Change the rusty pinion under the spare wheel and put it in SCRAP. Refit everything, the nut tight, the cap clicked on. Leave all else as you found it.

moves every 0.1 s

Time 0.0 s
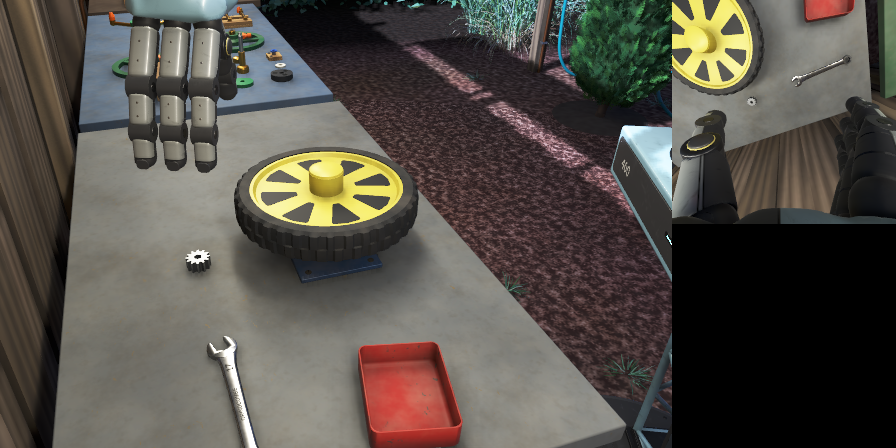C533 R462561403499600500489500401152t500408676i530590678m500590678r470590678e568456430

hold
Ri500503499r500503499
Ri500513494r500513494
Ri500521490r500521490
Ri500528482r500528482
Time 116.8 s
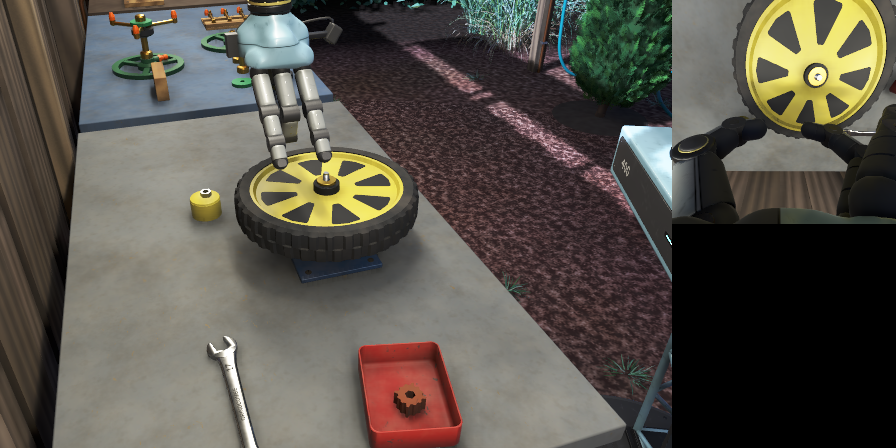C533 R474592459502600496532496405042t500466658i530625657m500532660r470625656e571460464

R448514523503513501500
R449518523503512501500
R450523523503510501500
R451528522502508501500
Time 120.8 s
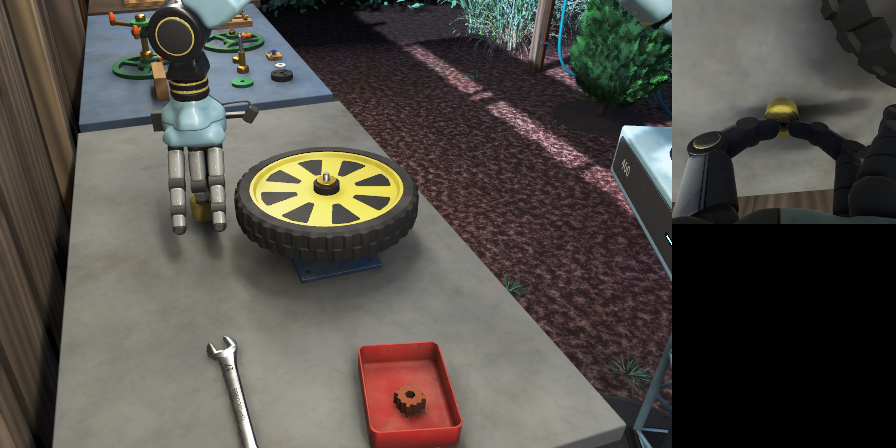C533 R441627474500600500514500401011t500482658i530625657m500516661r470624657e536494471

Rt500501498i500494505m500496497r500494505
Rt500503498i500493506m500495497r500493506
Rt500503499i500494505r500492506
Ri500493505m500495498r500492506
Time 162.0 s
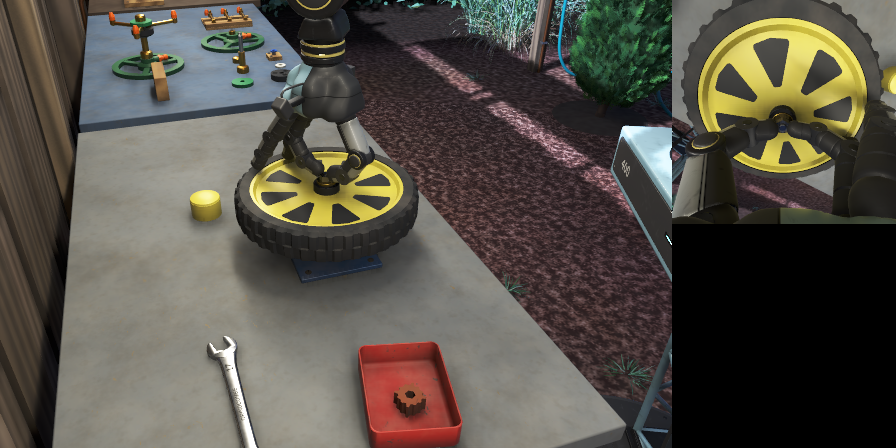C533 R493606449500600500426500567010t500481658i530610669m500514660r470600674e571454431

R501500501501549500500
R501500501501549500500i500496502m500491495r500497501
R501501500501550500500i500500499
R501500500501550500500
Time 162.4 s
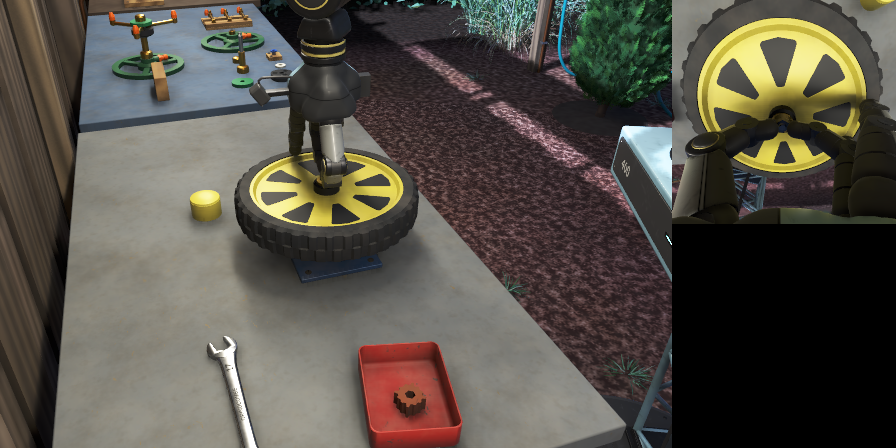C533 R494606450500600500487500599010t500481658i530605672m500514660r470596676e570455424

R502500500500550500500i500497502
R501500500500549500500i500492504
R501500500501549500500
R501500499501549500500i500496502
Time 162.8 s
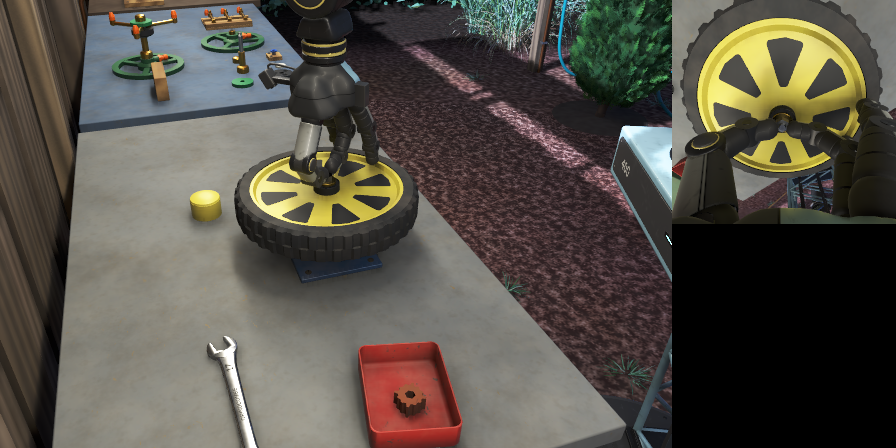C533 R494606449501600500554500584010t500481658i530600674m500514660r470595676e569456417

R501500500501538501500i500496502
R500501500500519500500
hold
hold
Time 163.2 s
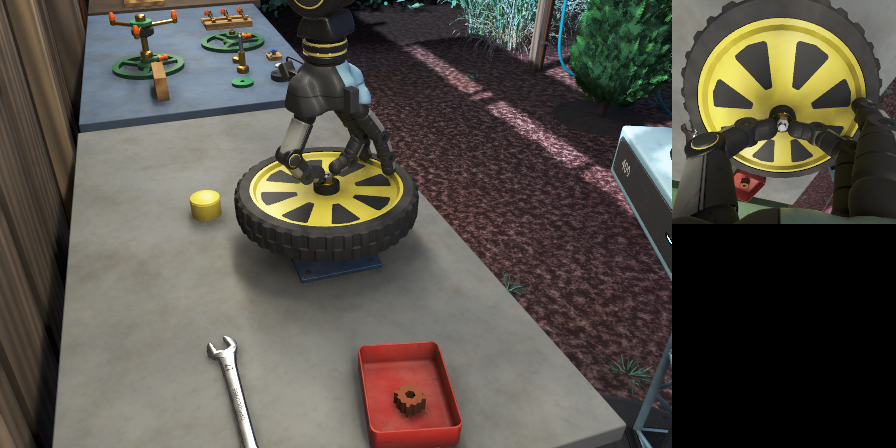C533 R494606449500600500579500561011t500480658i530596676m500515660r470595676e568457413

R500500500t500504498m500493497
Rt500501499i500501500m500498499
R500499500t500499500m500501500
R500498500
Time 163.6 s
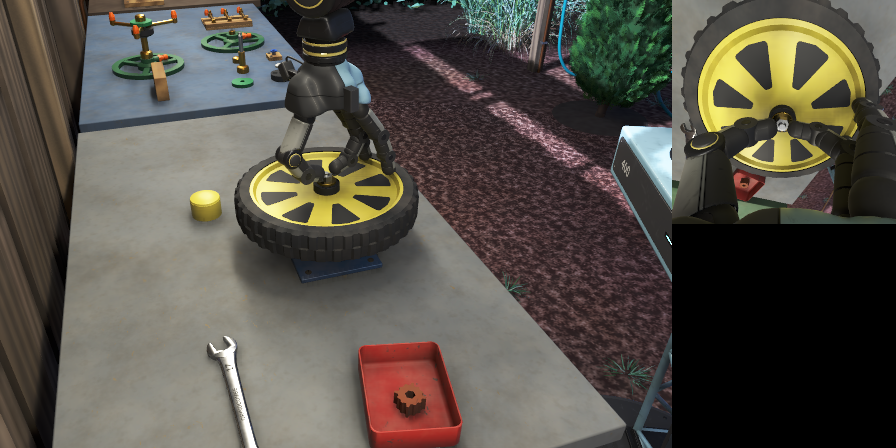C533 R494606449501600500579500561012t500479658i530597676m500515660r470595676e568457413

R500495500t500498500m500502500
R500491500t500497500i500507496m500504500r500508496
R500486500t500495500i500517489m500507500r500517491
R500485500t500492500i500519488m500510500r500517491
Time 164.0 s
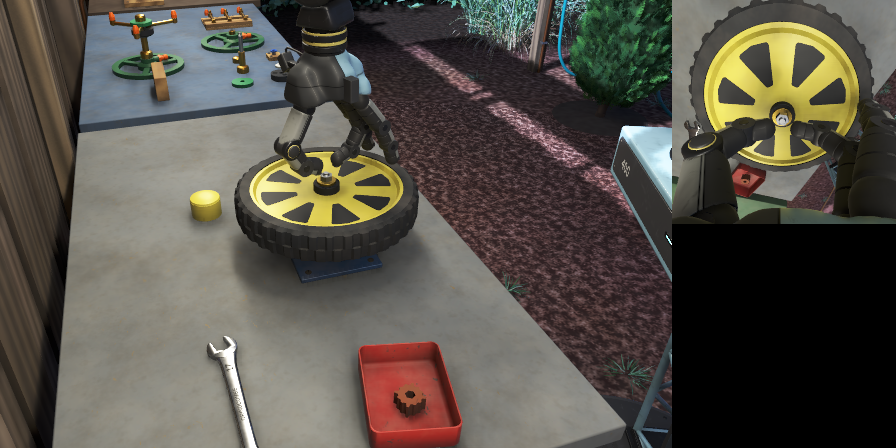C533 R494602449500600500579500561020t500476658i530607670m500520660r470605671e570455413

R500490500t500494500i500519487r500516490
R500496501i500513490r500514489
Ri500508493r500512491
hold
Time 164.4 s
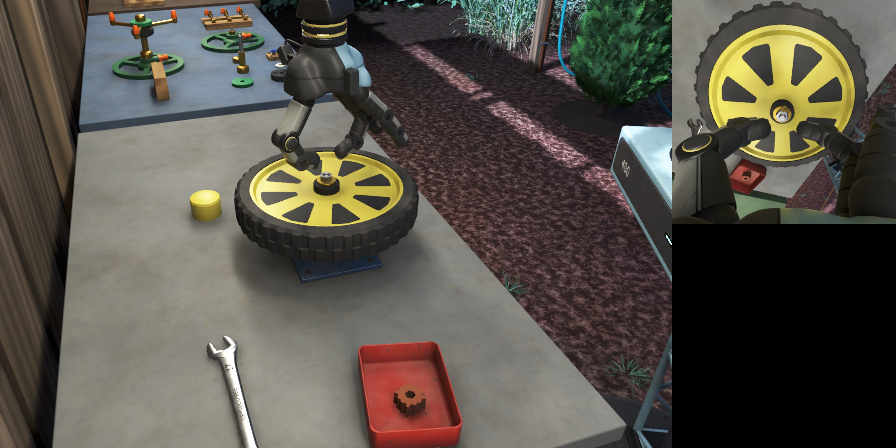C533 R494600449501600500579500561031t500471658i530620661m500526660r470622659e572454413

R500500500i500505496
Ri500503497r500501499
Ri500505496r500501499
hold
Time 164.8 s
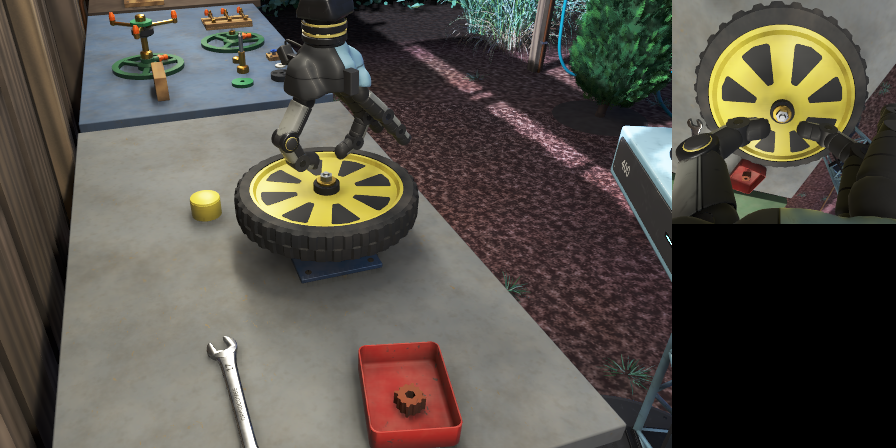C533 R494600449501600500579500561032t500471658i530624658m500526660r470624657e572454413

hold
R496500489500493500500
R492500476500484500500
R488500462500474500500
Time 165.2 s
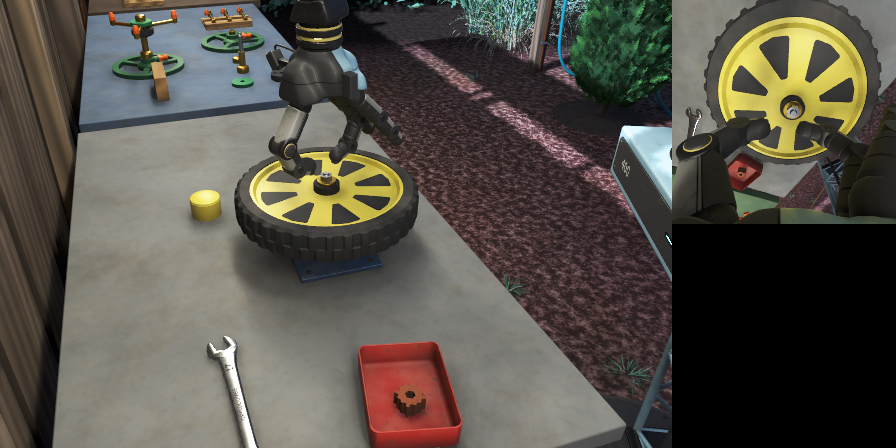C533 R492600443501600500569500572032t500471658i530625657m500526660r470625657e572454413

R486500455500467500500
R485501454500462500500
R485502456499460500500
R486503459499460500500
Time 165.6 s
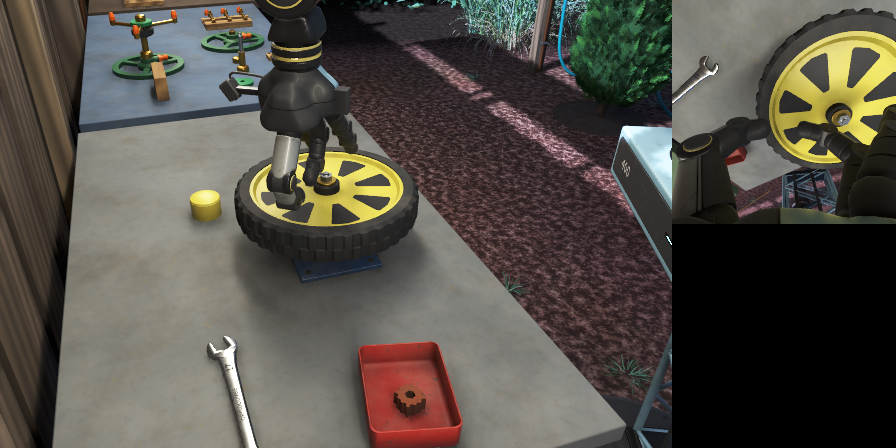C533 R486600425501600501522499597032t500471658i530625657m500526660r470625657e571455410

R487503461499460500500
R488503461499460501500
R488504463499460501500
R488505464499461500500
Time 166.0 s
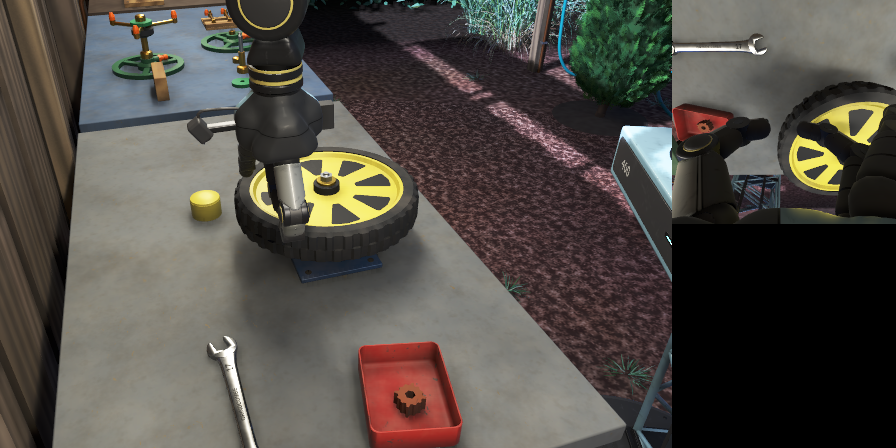C533 R481602410500600501466499594032t500471658i530625657m500526660r470625657e568457409

R489506465499461500500
R488508464499460500500
R489508464499460500500
R488510464499460500500
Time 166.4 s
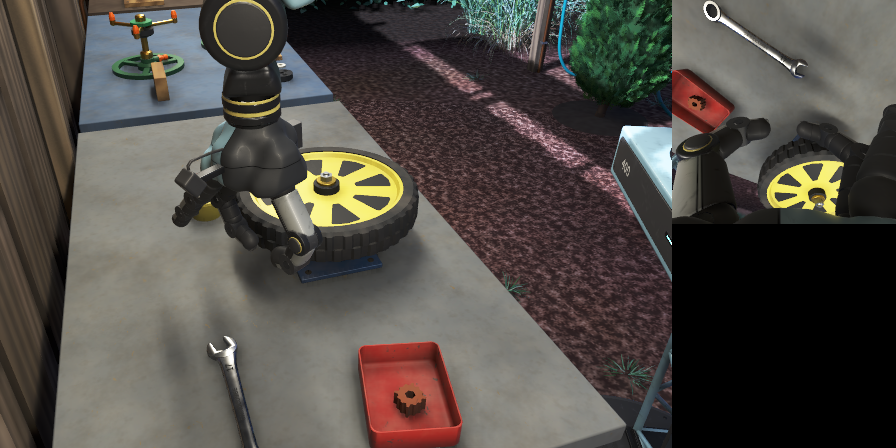C533 R476605395500600500421500561032t500471658i530625657m500526660r470625657e563461408

R488512464499461500500
R488515463499461500500
R488520463499461500500
R489527465499460500500
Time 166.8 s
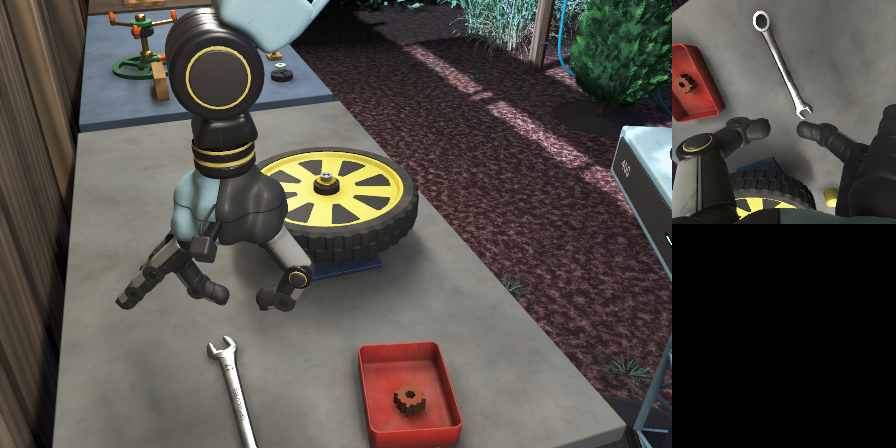C533 R471612380501600500400501509032t500471658i530625657m500526660r470625657e555467407

R490533468499462500500
R493535476499468501500
R496533486500476501500
R499520496500487501500
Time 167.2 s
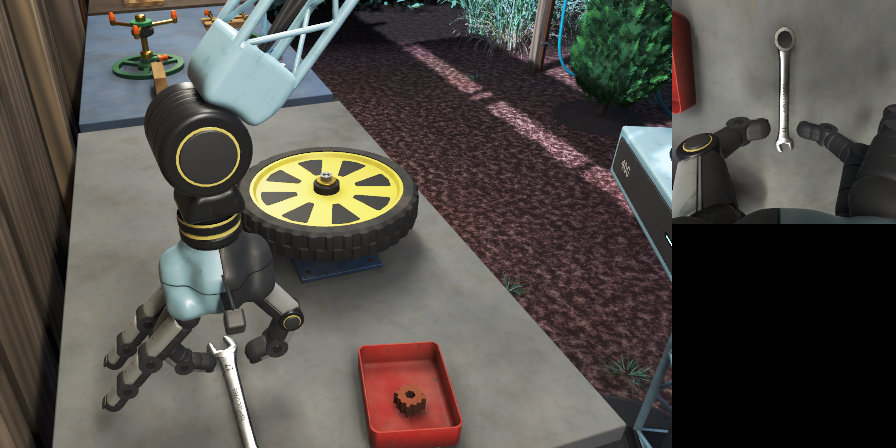C533 R468625372500600500405501467032t500471658i530625657m500526660r470625657e544476405

hold
R501500501499500500500
hold
hold
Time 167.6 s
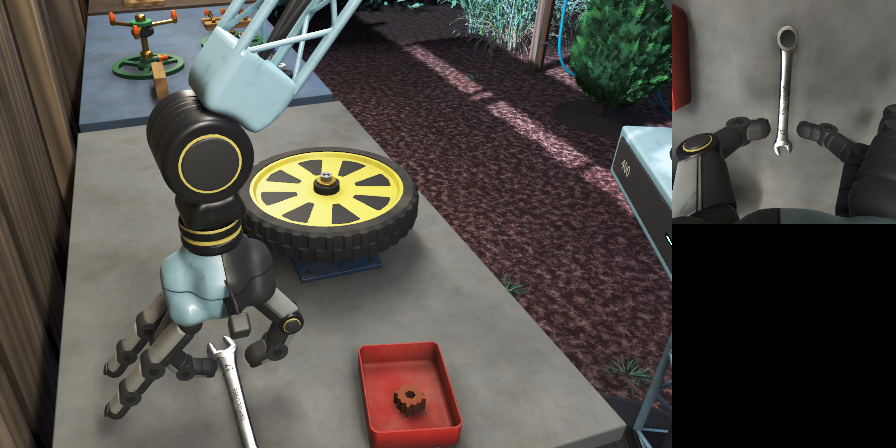C533 R468626372500600499406500466032t500471658i530625657m500526660r470625657e543477406

R500500499
hold
R500500500
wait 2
R500509499
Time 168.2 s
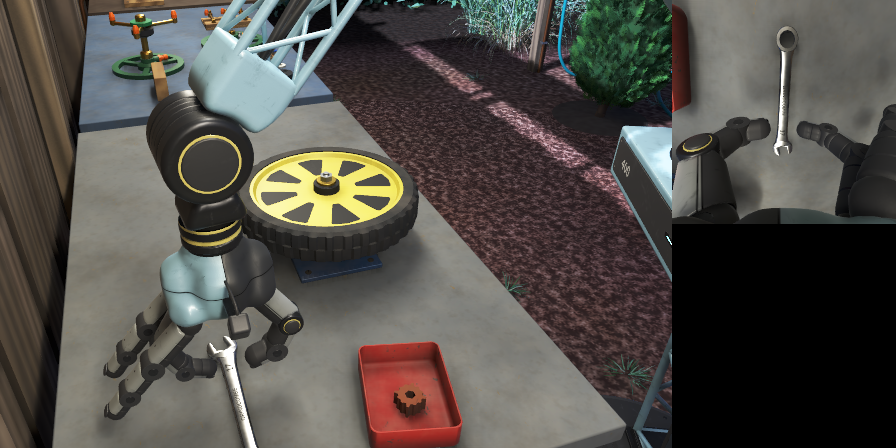C533 R468626372500600499406500467032t500471658i530625657m500526660r470625657e543477406

R499519497501500500500
R499526497
R500525498
R501520501
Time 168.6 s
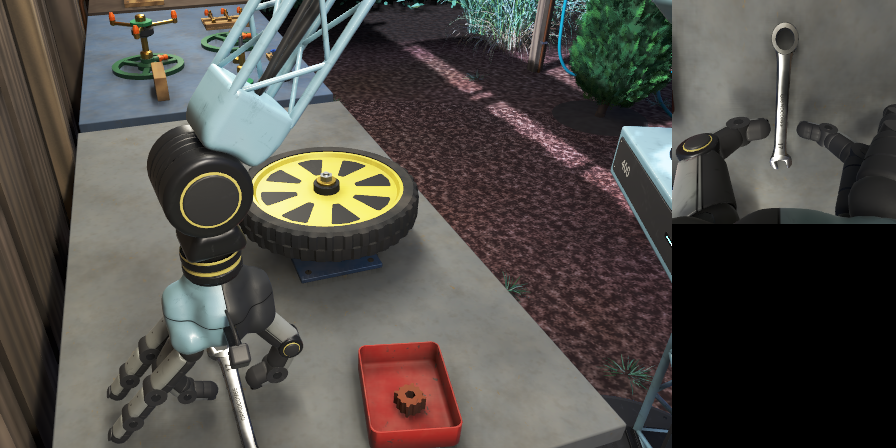C533 R468634370501600500406501467032t500471658i530625657m500526660r470625657e539482403

R500513501
R500506500
hold
hold
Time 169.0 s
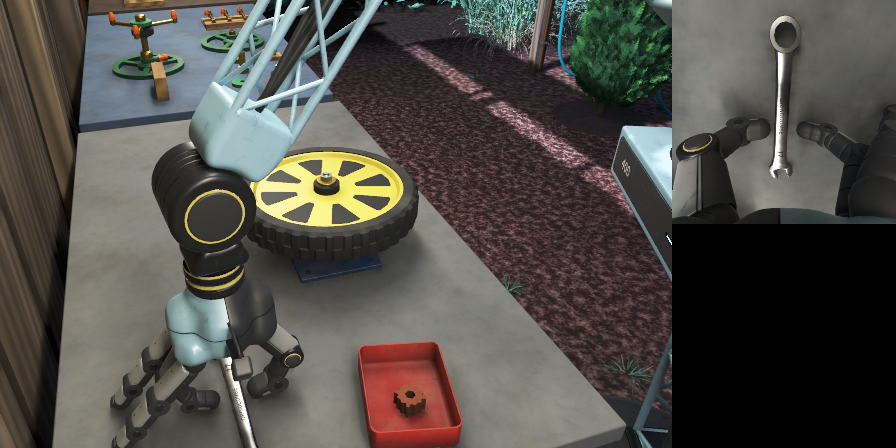C533 R468638370500600500406500467031t500471658i530625657m500526660r470625657e537484402

Rm500501501
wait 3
Rt500504500m500497501
Rt500505500m500496501
hold
Rt500504500m500495500
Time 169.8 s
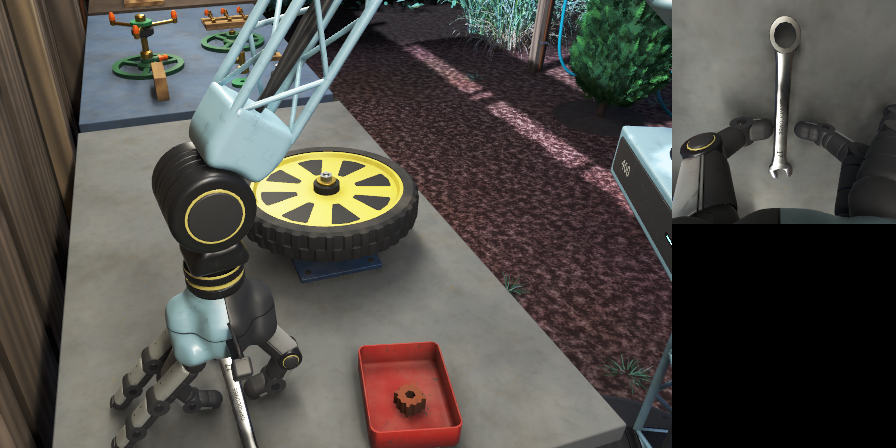C533 R468638370500600500406500467024t500475658i530625657m500523660r470625657e538484402

Rt500503500m500495500
Rt500503500
Rt500503500m500496500
Rt500503500m500496500
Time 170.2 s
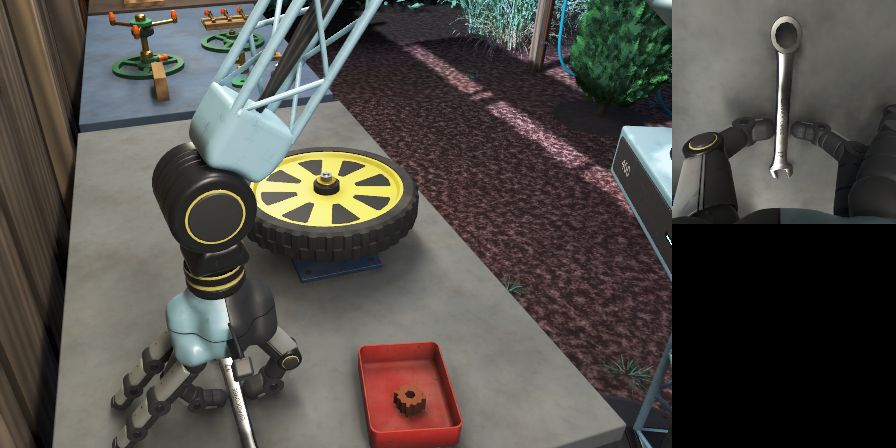C533 R468638370500600500406500467017t500478658i530625657m500518659r470625657e538484402

Rt500504500m500496501
Rt500504500m500496501
Rt500499500m500500501
R500502501t500502499i500498502m500496498r500498502
Ri500495504r500494505
